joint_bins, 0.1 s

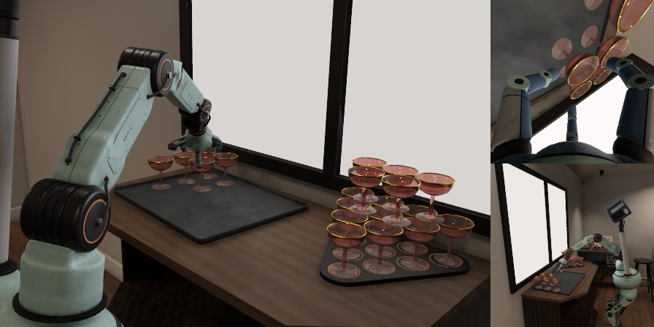R joints -31 39 72 16 24 -30, 619 421 143, 45 46 -77, 54 55 64, 92, tips 0 -32 147, 57 32 147, -57 32 147. Torso joints 254. Base. Camera -383 -818 581, 67 69 -28, 72 -70 2

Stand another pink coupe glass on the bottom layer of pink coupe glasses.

128 131 126 128 128 128 167 128 128 128 128 128 128 128 128 128 128 128 128 128
